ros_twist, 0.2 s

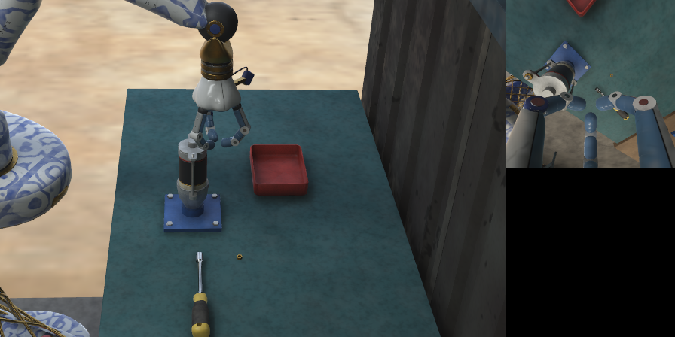R 556 101 213, 5 -8 -100, 66 -75 9, 17, tips 0 -16 133, 15 8 133, -14 8 132. Base. Camera 1089 -1169 1113, -28 77 -57, 93 36 4

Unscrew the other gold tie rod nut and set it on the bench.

twist: {linear: {x: -0.171, y: 0.133, z: 0.005}, angular: {x: -0.03, y: -0.08, z: -0.56}}
gripper: {position: 0.017}
thumb: {thumb_x: 0.000, thumb_y: 0.000, thumb_z: 0.000}
index: {index_x: 0.000, index_y: 0.000, index_z: 0.000}
middle: {middle_x: 0.000, middle_y: 0.000, middle_z: 0.000}
cmd_vel: {linear: {x: 0.000, y: 0.000}, angular: {z: 0.00}}
